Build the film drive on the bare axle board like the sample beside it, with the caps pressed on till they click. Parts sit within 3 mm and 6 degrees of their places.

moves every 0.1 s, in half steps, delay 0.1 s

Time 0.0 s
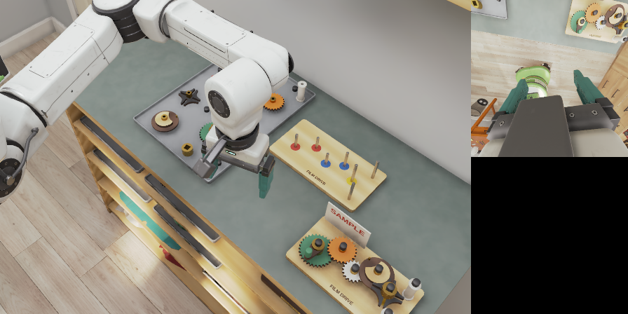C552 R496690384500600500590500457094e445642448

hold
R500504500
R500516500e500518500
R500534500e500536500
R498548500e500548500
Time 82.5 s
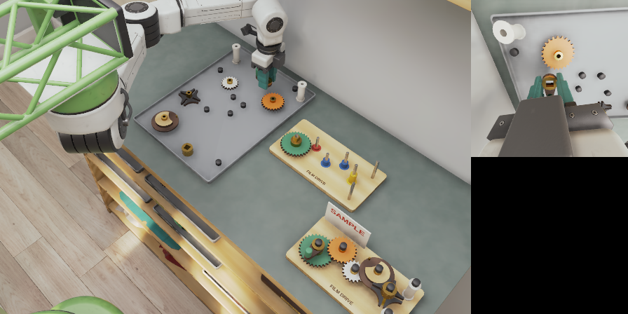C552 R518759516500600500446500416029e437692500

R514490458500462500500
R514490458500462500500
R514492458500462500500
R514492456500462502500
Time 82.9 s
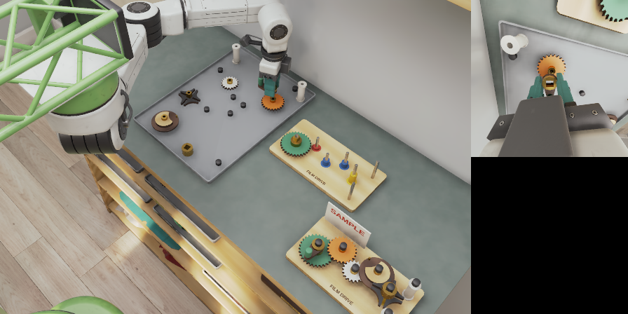C552 R521757506500600500474500403029e438692500

R516492456500462500500
R516492458500462500500
R514492458500462500500
R514492458498462500500e514498498
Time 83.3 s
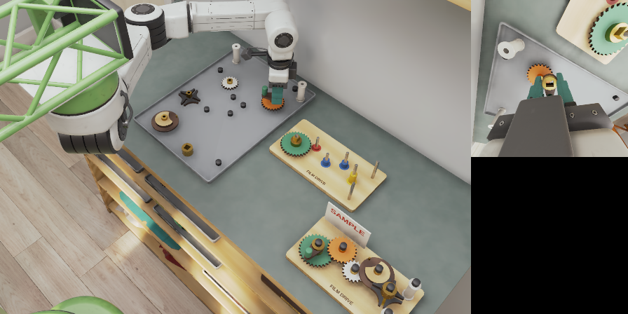C552 R524756497500600500501500400029e441693500

R514492456498462500500
R514490458500460500500
R514492458500460500500
R514492458500462502500
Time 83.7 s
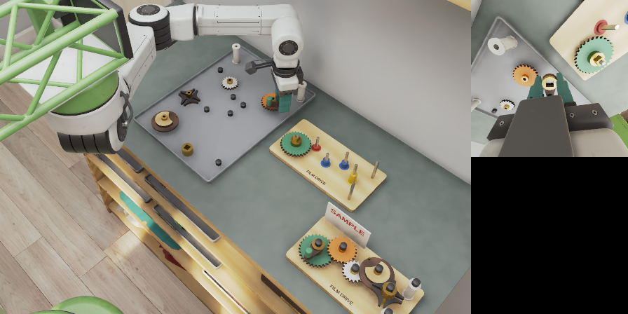C552 R527754490500600500526500403029e445694499

R514492456500462502500
R516490458500462500500
R514490458500462500500e523498495
R514492458500462500500
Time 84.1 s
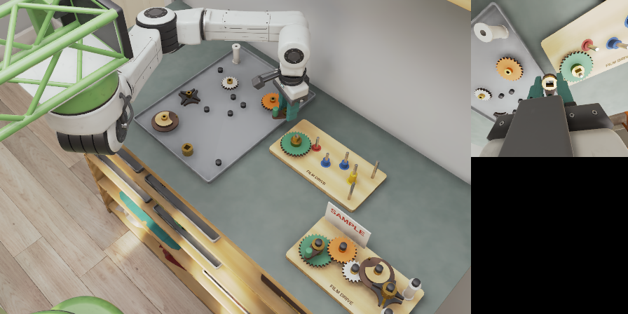C552 R530753481500600500551500414029e449694498

R514492458500462500500
R514492458500462500500
R514490458500462500500
R514492460500464500500
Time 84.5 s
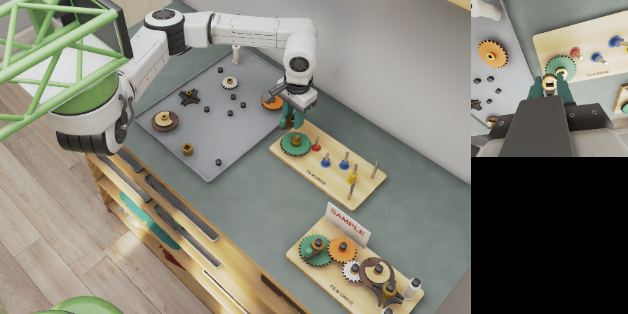C552 R533751472500600500573500431029e454695497

R511500467500472500500
R507508479500482500500e515504494
R504510488500490500500e506504497
Re500500500
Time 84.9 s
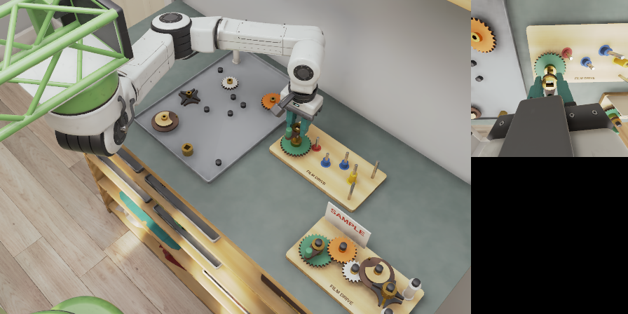C552 R535752467500600500582500443029e457696495

hold
hold
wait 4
R500500500498500500500
R500506500492500499500
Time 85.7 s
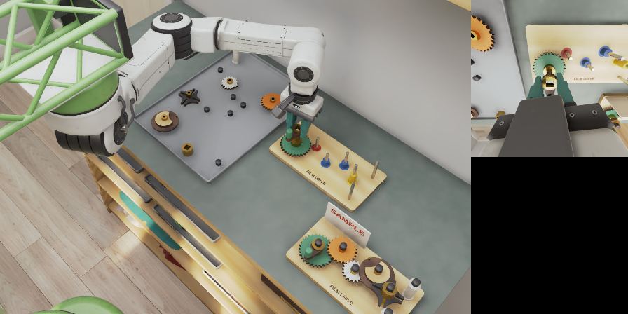C552 R535752467500600500582500443029e457697495

R500510502488500500500
R498510502488500500500
R498510500488502500500
R500510502488500500500
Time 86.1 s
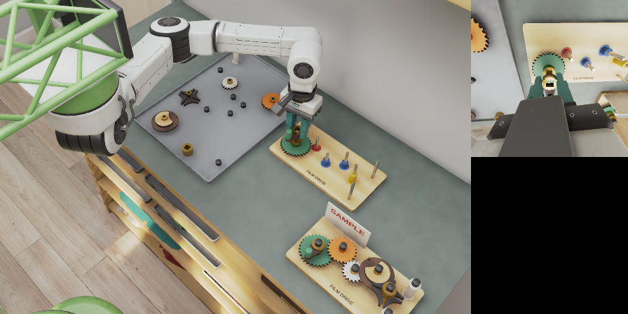C552 R534755467500600491582495443029e455700495

R500510502490500499500
R500510500494500499500
R500508500
R500506500
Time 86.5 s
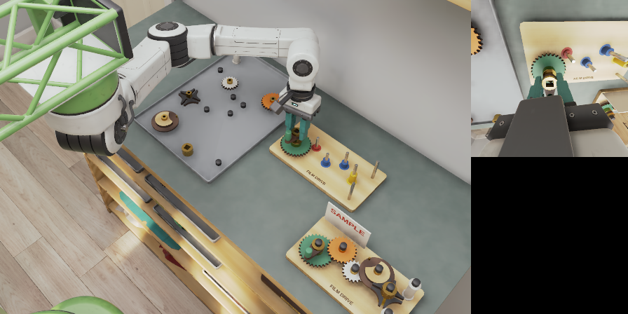C552 R535757467500599486582492444029e454703495

hold
R498500498
R499500496
R501500494
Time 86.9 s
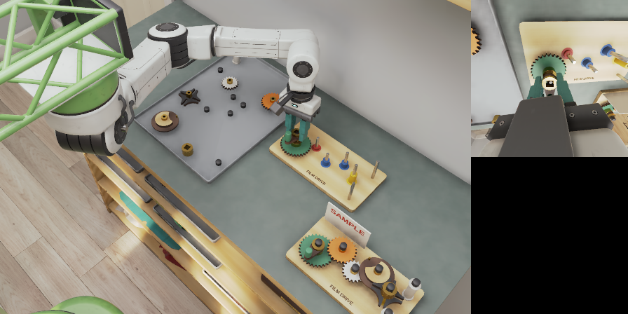C552 R534757467500599486582492444029e454703495

hold
R501500496
R499500496
hold
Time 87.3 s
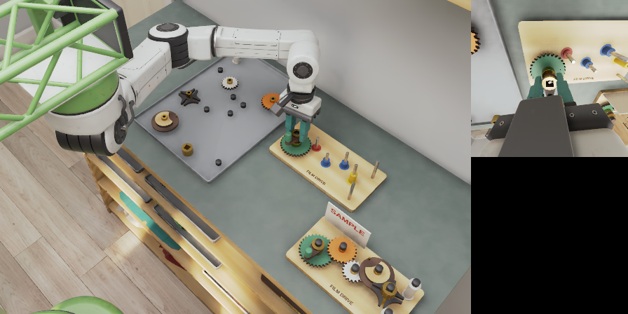C552 R535757467500599487582492444029e454703494

R499502496504500501500
R499504496508500501500
R499506496512502500500
R500508498514502500500
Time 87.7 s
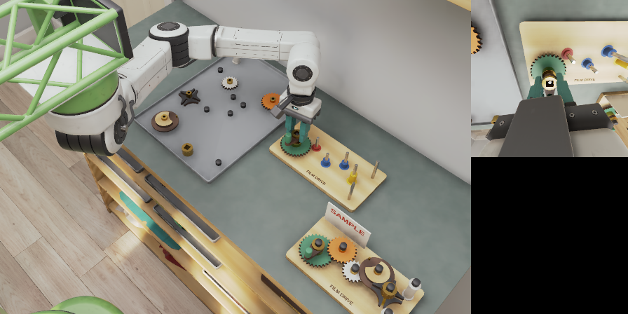C552 R535758467500600493582495443029e455702495

R500508498514500500500
R500510500508500501500
R498510500504500501500
R498510500
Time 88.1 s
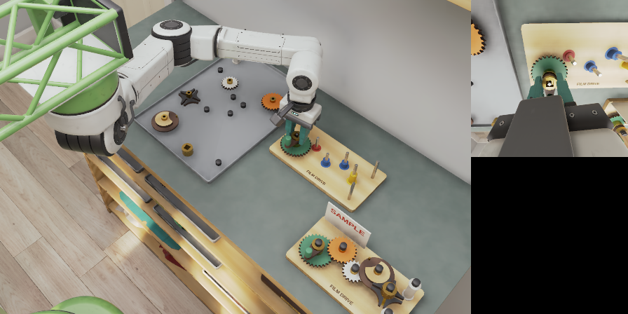C552 R534760467500600500582500443029e457701494

R500508500
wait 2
R500502500500500500510
R500502500500500500508
hold
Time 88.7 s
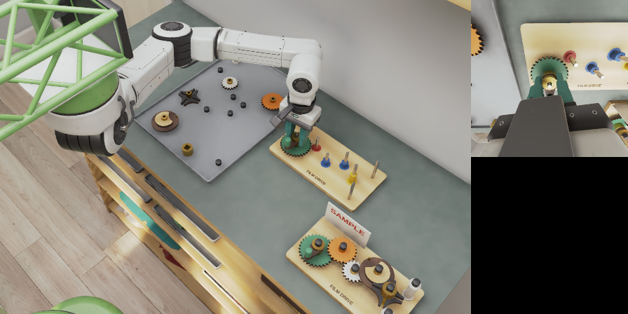C552 R535761467500600500582500443029e457702494

hold
hold
hold
hold
R500488500e499488504
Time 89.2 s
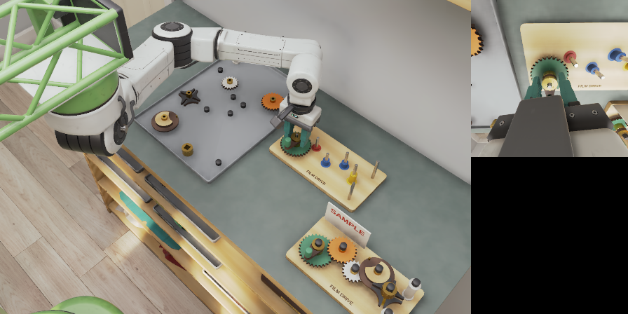C552 R535761467500600500582500443037e457702494

R498476500e501478506
R497460504e501476506
R497450510500502500500e497474508
R490458529500504500500
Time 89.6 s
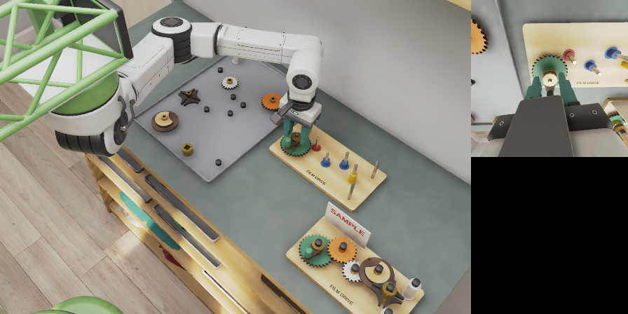C552 R534755467500600500582500443037e456697495

R482476554500506500500
R475498579500510500500
R471512593500512500500
R468520599500512500500e452498511
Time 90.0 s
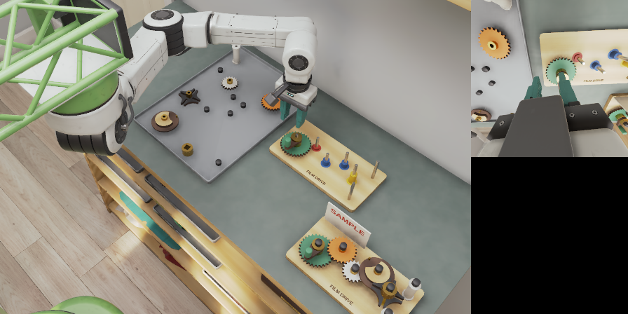C552 R530752480500600500579500438037e448696498

R466522598500512500500e454496510
R469522595500512500500
R471522589500510500500
R478522568502508500500
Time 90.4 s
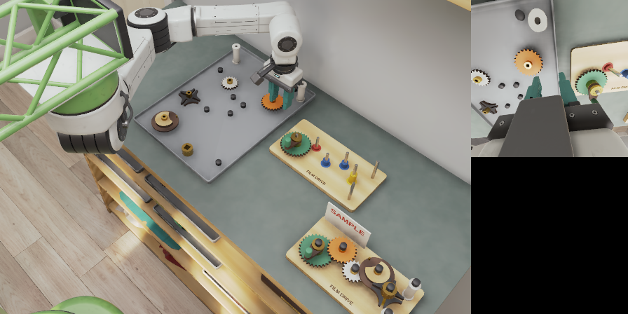C552 R524756500500600499573500432037e441696499

R486520542
R493514519500502500500
hold
R500500500
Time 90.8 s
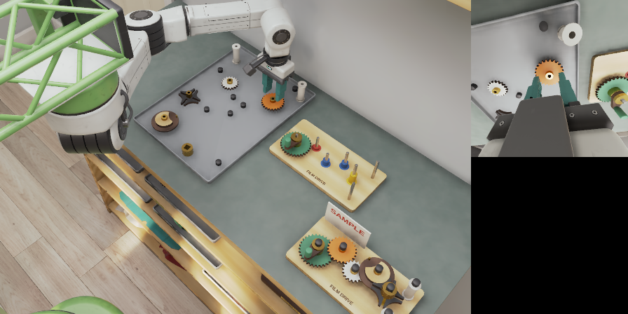C552 R521760508500600499571500430037e439697499

hold
hold
R500500498502500500492
hold
R500498500
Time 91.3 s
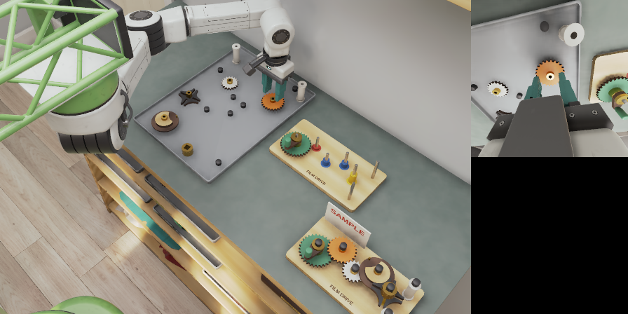C552 R521760508500600500571500430037e439697499

hold
hold
hold
R500502498
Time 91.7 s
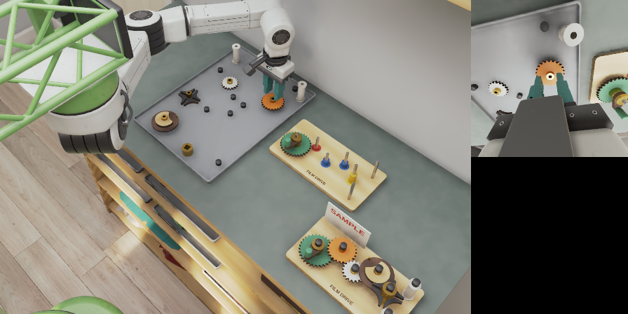C552 R521760508500600500571500430029e439697499

R500506498
R500512498
R500522498
R500528498
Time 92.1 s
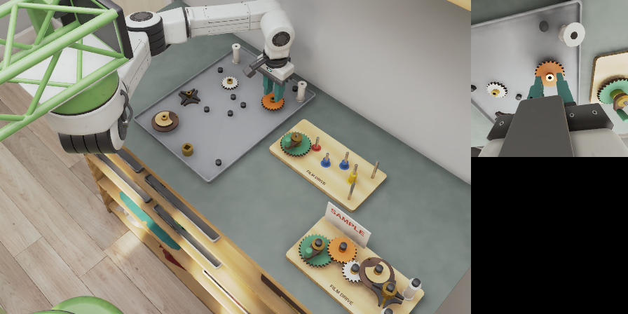C552 R521763508500600500571500430029e439699499

R500524498
R500514500
Re498494502
hold
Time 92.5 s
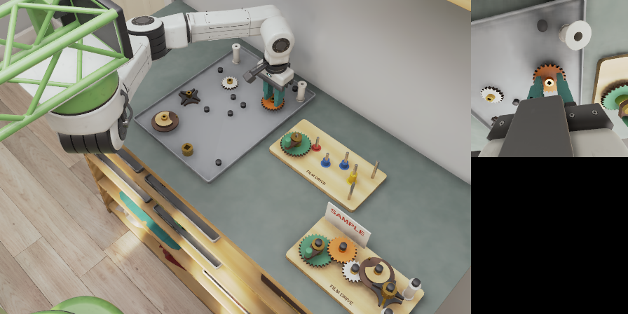C552 R521766508500600500571500430029e440700498

hold
hold
hold
R500500500500500500471
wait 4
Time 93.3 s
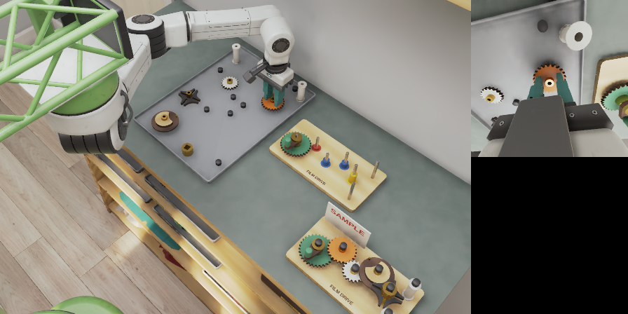C552 R521766508500600500571500430019e440700499

hold
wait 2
R500496498
R501484496
R506470489
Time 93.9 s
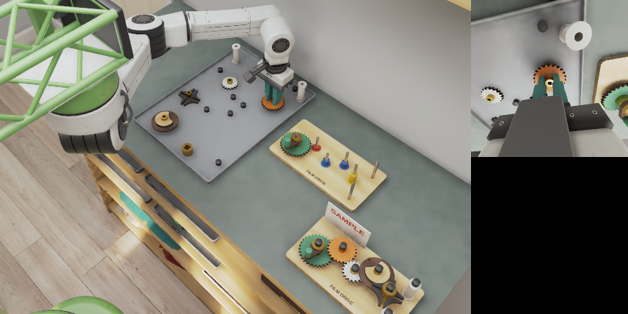C552 R521766508500600500571500430016e440699499

R518458470
R533452450498498500500
R546456432
R551464420500498500500e551484493
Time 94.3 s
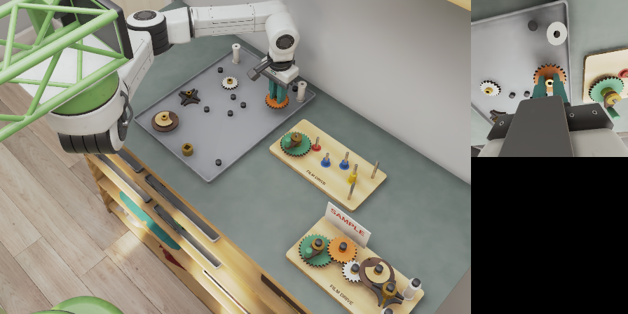C552 R526757500500600500572500430016e445696499

R556470415500496500500e562486488
R556472415500496500500e565488485
R557474413500496500500e567488481
R554476415e566488479
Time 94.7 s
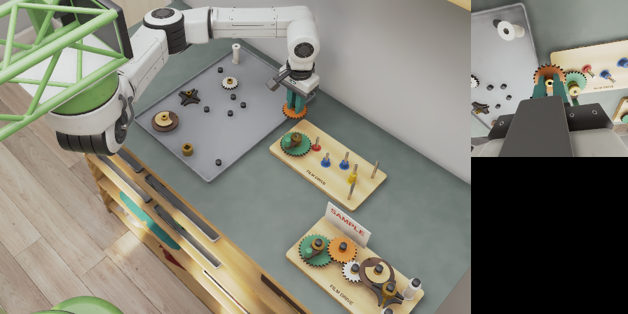C552 R538751483500600500573500432016e458693496

R551482420500498500500e562494476
R544490433e556500475
R530504456500498500500e539502481
R515512478
